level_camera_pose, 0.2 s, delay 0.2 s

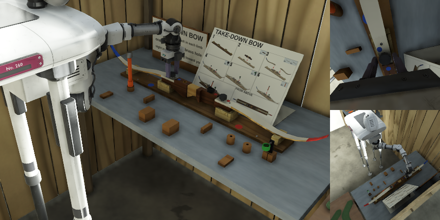R 44 774 1582, 0 100 0, 72 0 70, 42. Base. Camera 1682, 1 53 85, 100 -1 0
R511693646500600500572500570042 B500500500

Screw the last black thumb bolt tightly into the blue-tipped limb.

R511693646500600500488501599042
